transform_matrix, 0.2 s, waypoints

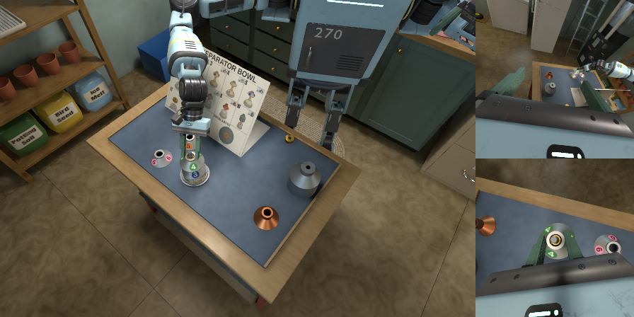R 576 -441 145, 57 1 -82, 1 -100 0, 35. L 421 184 521, 64 -66 -39, -67 -73 13, 110. Base. Camera 1064 -186 903, -55 -11 -83, -19 98 0
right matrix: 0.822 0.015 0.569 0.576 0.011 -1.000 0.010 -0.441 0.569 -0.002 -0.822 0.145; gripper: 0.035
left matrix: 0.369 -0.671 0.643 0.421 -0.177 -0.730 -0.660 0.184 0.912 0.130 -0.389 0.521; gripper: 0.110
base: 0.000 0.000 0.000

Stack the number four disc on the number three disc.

right matrix: 0.822 0.014 0.569 0.576 0.011 -1.000 0.010 -0.441 0.569 -0.002 -0.822 0.125; gripper: 0.026
